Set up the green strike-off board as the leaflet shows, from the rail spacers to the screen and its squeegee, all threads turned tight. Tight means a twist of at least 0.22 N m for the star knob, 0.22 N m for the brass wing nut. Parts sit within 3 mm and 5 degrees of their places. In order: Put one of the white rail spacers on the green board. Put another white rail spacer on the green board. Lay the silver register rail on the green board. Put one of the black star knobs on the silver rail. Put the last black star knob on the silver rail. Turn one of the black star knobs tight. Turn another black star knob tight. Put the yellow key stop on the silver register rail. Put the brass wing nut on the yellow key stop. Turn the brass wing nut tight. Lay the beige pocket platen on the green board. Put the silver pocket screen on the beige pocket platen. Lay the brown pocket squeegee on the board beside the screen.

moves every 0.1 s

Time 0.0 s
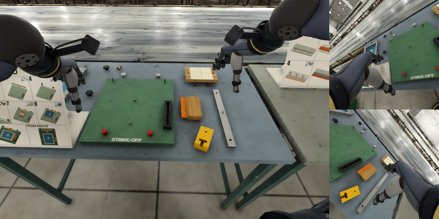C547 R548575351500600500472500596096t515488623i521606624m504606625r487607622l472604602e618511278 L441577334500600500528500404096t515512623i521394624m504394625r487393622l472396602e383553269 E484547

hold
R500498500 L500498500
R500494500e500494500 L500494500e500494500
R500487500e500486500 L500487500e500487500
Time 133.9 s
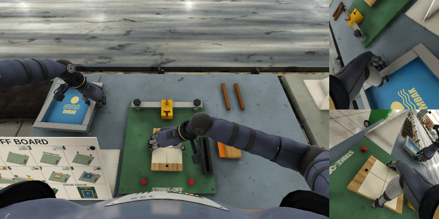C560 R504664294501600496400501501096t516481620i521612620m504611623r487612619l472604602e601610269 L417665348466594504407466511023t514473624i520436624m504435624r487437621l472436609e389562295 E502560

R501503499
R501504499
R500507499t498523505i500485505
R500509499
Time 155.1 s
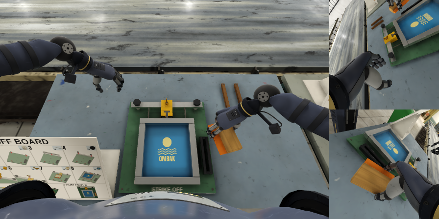C560 R560656311509600502405510471084t515499625i524598625m506598625r490543556l478542551e626586263 L446636350488599496404487475054t515487624i521419625m504419625r487418622l472417609e383556291 E502560

R467482504503472492500 L526495497496476509500
R467486503504472492500 L525495497496477509500
R467489504505472493500 L525495497495476509500e522483521
R468491504506472493500 L526496497493475509500e527484523
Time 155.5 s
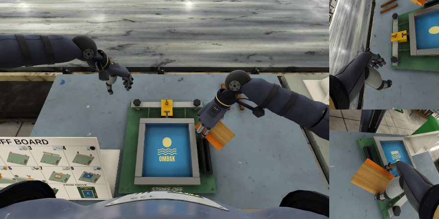C560 R548650313517598513424521439084t515499625i524598625m506598625r490543556l478542551e614589278 L455635348478596485419474448054t515487624i521419625m504419625r487418622l472417610e391548299 E502560

R468491503506472494500e470501533 L527496497492475508500e530488523
R468491503506472495500 L526495497492475507500
R469491503507472496500 L526494498492475507500
R469491502508473496500 L525495497491476506500
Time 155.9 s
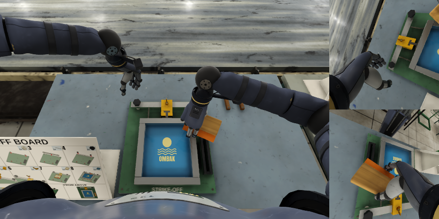C560 R532646316515594532464535414084t515499625i524598625m506598625r490543556l478542551e601589291 L468632346477590463452456424054t515487624i521419625m504419625r487418622l472417610e404544308 E502560

R469490503509473497500 L525495496490476505500
R469490503508472499500 L524495497490475504500
R470489503508472500500 L524495497489475503500e527498511
R471489504509472500500 L524495497489476502500
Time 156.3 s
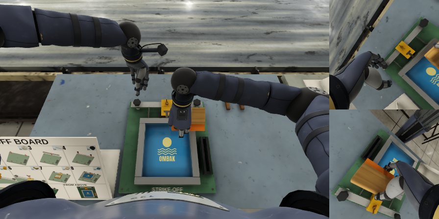C560 R518641318500588548503548412084t515499625i524598625m506599625r490543556l478542551e589587300 L479630344489581442485441421054t515487624i521419625m504419625r487418622l472417610e417544314 E502560

R471489504509472501500 L523495497490477501500
R472490503508474502500 L522495496490477500500
R477494503506479502500 L521494497490477499500
R484500502505484501500 L522495496490477498500
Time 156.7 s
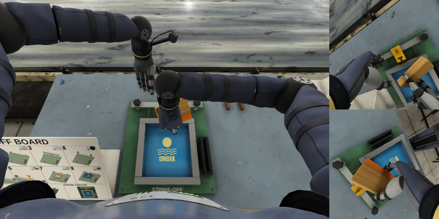C560 R505637320478582554534558426084t515499625i524598625m506599625r490543556l478542551e581584305 L490627342512571430512429430054t515487624i521419625m504419625r487418622l472417610e424546316 E502560

R492501501503491501500 L522496496490477497500
Re500500500 L520498496491478496500e504505501
L514501497494484497500
L508503498496491498500
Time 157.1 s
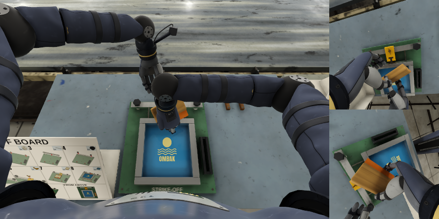C560 R503638320473580554539560430084t515499625i524598625m506599625r490543556l478542551e580583305 L499626341536561429527421445054t515487624i521419625m504419625r487418622l472417610e426549317 E502560

L504502498498496499500
hold
hold
hold
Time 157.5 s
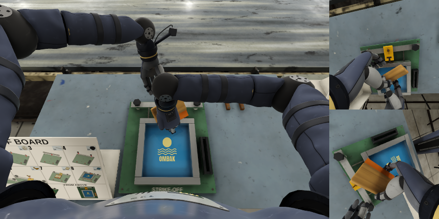C560 R503638320473580554539560430084t515499625i524598625m506599625r490543556l478542551e580583305 L501626340540559430529419449054t515487624i521419625m504419625r487418622l472417610e426550317 E502560

L502503496
L506507491
L509512485
L511515481501500500500
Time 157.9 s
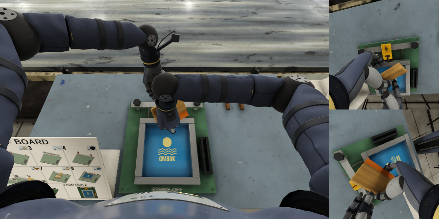C560 R503638320473580554539560430084t515499625i524598625m506599625r490543556l478542551e580583305 L504630335540559430529419449054t515487624i521419625m504419625r487418622l472417610e427551317 E502560

L512515481
L510513483
L505508490
hold
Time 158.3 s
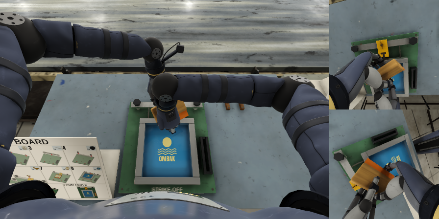C560 R503638320473580554539560430084t515499625i524598625m506599625r490543556l478542551e580583305 L507635330540560431529420448054t515487624i521419625m504419625r487418622l472417610e428553317 E502560

hold
Lt500495500i500504500m500504500r500504500l500503500
L500500499t500487500i500512500m500512500r500512500l500511500
Rt503534498i499478501m499482500 Lt500487500i500512500m500512500r500512500
Lt500489500i500512500m500512500r500512500l500510500
